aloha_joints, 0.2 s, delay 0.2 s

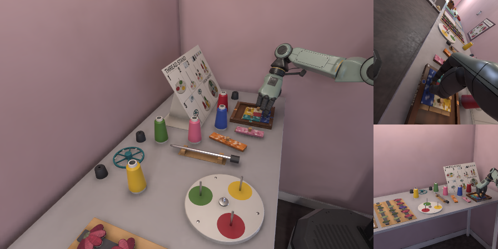R joints 50 21 72 36 -99 -109, 482 -295 864, 9 -7 -99, 49 87 -1, 4, tips 20 38 149, 21 70 151, 8 53 82, -14 50 73. Torso joints 770. Base. Camera 771 574 1363, 7 -83 -55, -100 -7 -3
[0.864, 0.361, 1.254, 0.633, -1.731, -1.898, 0.04, 0.020, 0.038, 0.149, 0.021, 0.070, 0.151, 0.008, 0.053, 0.082, -0.014, 0.050, 0.073, 0.770, 0.000, 0.000, 0.000]

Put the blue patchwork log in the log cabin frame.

[0.862, 0.357, 1.301, 0.637, -1.758, -1.864, 0.12, 0.020, 0.031, 0.149, 0.020, 0.079, 0.151, 0.008, 0.053, 0.084, -0.014, 0.049, 0.075, 0.770, 0.000, 0.000, 0.000]
